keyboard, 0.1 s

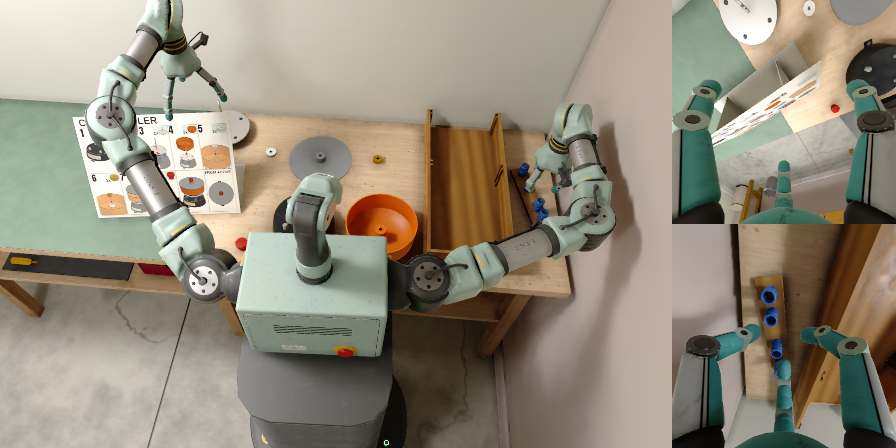R 541 1107 870, -1 100 0, -88 0 47, 50, tips 0 -38 147, 26 15 147, -26 15 147. L -386 898 1002, 0 100 0, 100 0 -5, 142, tips 0 82 147, 71 -41 147, -71 -41 147. Base. Camera 1238, -1 83 56, 100 2 0

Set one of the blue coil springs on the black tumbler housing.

R> d3 f10 e1 x8 thumb 0 -6 0 index -3 -1 -1 middle 2 -1 -1
